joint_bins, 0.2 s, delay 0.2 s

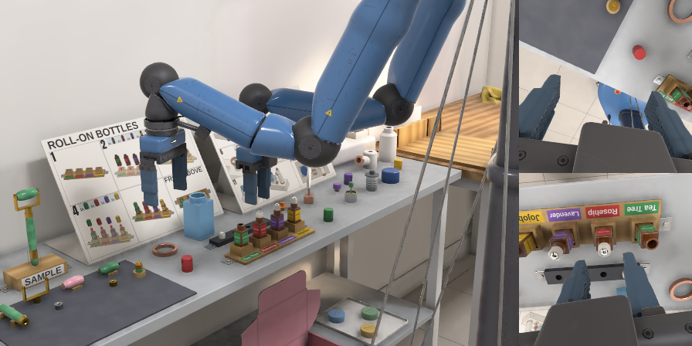R joints -38 16 85 0 -102 -132, 440 64 129, 0 0 -100, 18 98 0, 38. L joints 12 18 97 0 -115 -12, 522 309 207, 0 0 -100, 0 -100 0, 94. Torso joints 818. Base. Camera -252 1427 681, 43 -85 -31, -90 -45 -1

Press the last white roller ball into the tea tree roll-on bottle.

135 145 90 128 149 120 104 128 128 129 128 128 128 255 128 128 128 128
